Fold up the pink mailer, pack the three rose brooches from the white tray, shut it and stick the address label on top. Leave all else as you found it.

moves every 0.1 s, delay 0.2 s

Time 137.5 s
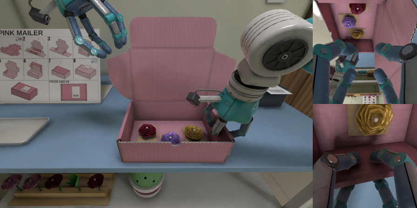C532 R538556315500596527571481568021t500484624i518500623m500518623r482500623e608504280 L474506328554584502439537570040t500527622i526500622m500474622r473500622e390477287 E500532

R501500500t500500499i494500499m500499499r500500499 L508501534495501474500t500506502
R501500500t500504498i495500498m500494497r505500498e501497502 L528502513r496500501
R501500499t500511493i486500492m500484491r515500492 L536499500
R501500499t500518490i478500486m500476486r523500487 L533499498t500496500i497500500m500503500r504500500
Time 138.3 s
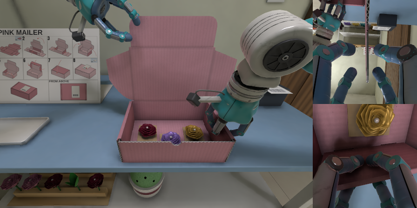C532 R538556315500596527571481568011t500489623i512500622m500513623r487500622e608503280 L485501343585553496463564567036t500524623i525500623m500475623r476500623e397489289 E500532

L499500492541516497500
L499501486549511494500
L499504482551507492500
L500506481550505491500i501500500e479541467
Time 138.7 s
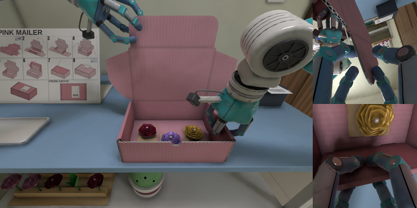C532 R538556315500596527571481568011t500489623i512500622m500513623r487500622e608503280 L487501342586550504480527594031t500523623i522500623m500478623r478500623e397492287 E500532

L500510483549506492500r502500499e488546465
L499513486549507492500
L500515489547508494500i503500501r505500498
L500515492544508496500i504500502e520546470
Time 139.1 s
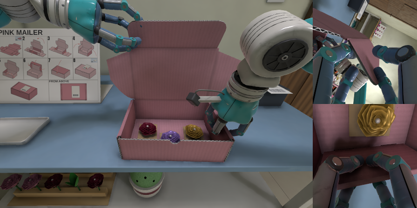C532 R538556315500596527571481568011t500489623i511500622m500513623r487500622e608503280 L487504335593527526487458590032t500523623i520500622m500477623r474500624e388508274 E500532

L500516495543507497500i504500502r508500497
L500518497544504499500i504500502r509500497
L500516498535501500500r508500497
L500509499517501500500i504500501
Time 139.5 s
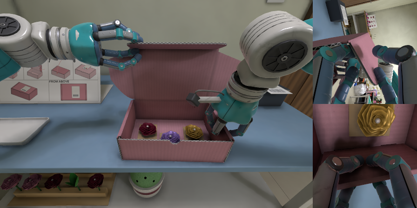C532 R538556315500596527571481568011t500489623i511500622m500513623r487500622e608503280 L487510332596503528490412546032t500523623i522500623m500477623r475500624e394527262 E500532

Lr505500498
hold
L500497500490501500500
L500490501472500500500i502500500
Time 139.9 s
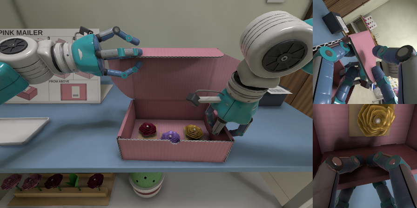C532 R538556315500596527571481568011t500489623i511500622m500513623r487500622e608503280 L487512332596497528490403524032t500523623i523500624m500477623r479500623e400533257 E500532

L500484503459498501500r503500499e470463526
L500482505455495502500i499500499e460440535
Rt500512493i485500491m500483490r515500491 L500483506455493504500i498500499r502500499e462423538
Rt500503498i496500498m500496498r504500498 L499484509455492505500r501500500e478428534
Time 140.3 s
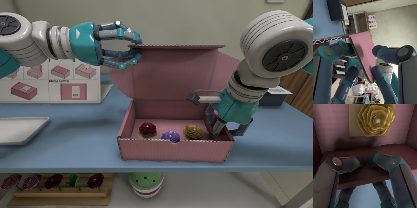C532 R538556315500596527571481568011t500489623i511500622m500513623r487500622e608503280 L487508333596510528490422562032t500523623i525500624m500477623r479500622e393525263 E500532

R500497499t500499500i501500500m500501500r499500500 L497486509455492504500e493447525
R501489498t500498500i502500500m500502500r498500500 L493491506457490498500i499500500r498500501
R502478496t500497500i503500500m500503500r497500500 L485495502462488494500r497500501
R505466492t500494500i505500500m500505500r495500500 L472498499472490494500
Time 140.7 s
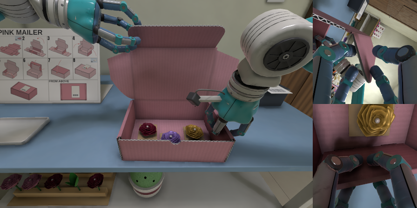C532 R538555315500596527571481568014t500487623i513500623m500515623r485500623e608503280 L486503336592532524483476596032t500523623i523500623m500477623r480500622e382497276 E500532

R508460492500494500500t500494500i506500500m500506500r494500500 L467496498487496499500t500506500i506500500m500494500r492500501
R510464500499477498500t500486500i514500500m500513500r487500501 L475493497509507509500r492500500
R511471508498462496500t500489500i512500500m500510500r490500500 L486491497528516518500
R512474511499455495500 L491492498535521521500m500497500r497500500
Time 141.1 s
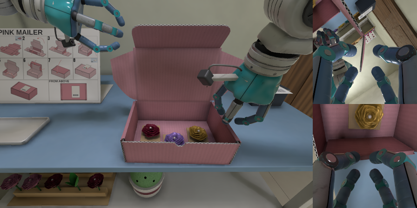C532 R541541312498596527565481573026t500481623i518500623m500520623r480500623e612497281 L475502336590536523473507596037t500525623i525500623m500475623r476500623e377492274 E500532

R511474511500453496500r497500500 L491495498535523521500t500501500
R510473511501453497500 L491498500534525520500
R510474511503454498500m500501500 L492500501533527520500
R510474511505453498500 L493502502532529519500
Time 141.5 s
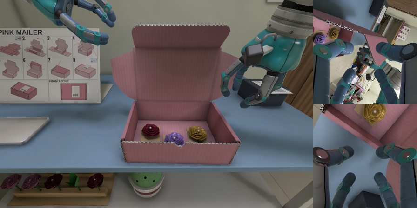C532 R546530317488597522505479598044t500471623i529500623m500528623r472500623e619485279 L471501335583553518509456589044t500529623i529500623m500471623r471500623e376486275 E500532

R510474511506453498500 L493503503531530518500
R510475511507453499500 L493504503529532518500
R509476511508454500500 L493504503528534517500
R509477512509454500500e504489497 L494505503526535516500
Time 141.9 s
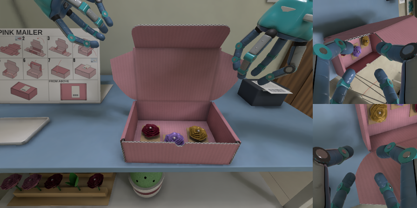C532 R549520322477596517442473576045t500471623i529500623m500529623r471500623e624477277 L467502337573567513556431546045t500529623i529500623m500471623r471500623e379483278 E500532

R507478513511454501500 L494505503525536515500
R506481514512454502500 L495505503524538514500
R505486516513455502500 L498506503521537513500
R503492518513456502500 L501506503517533511500
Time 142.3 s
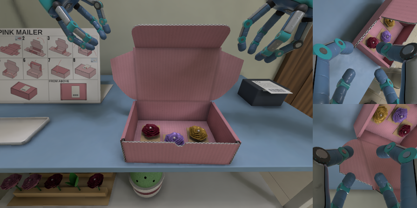C532 R553510328466593512409464519045t500471623i529500623m500529623r471500623e626473275 L464505338560580506579441484045t500529623i529500623m500471623r471500623e383480282 E500532

R502497519513458503500 L503505502513528509500
R501502518511463504500 L503504501510522506500
R500505515510469503500 L503502500506515504500
R500505511508477502500 L501500500503507502500
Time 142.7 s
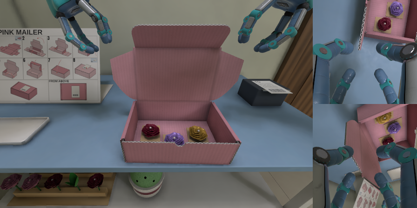C532 R554508336457590504418463455045t500471623i529500623m500529623r471500623e622475278 L464509339549587501568462437045t500529623i529500623m500471623r471500623e389479287 E500532

R500503507506485502500 L500499499
R500501503503493501500
hold
hold
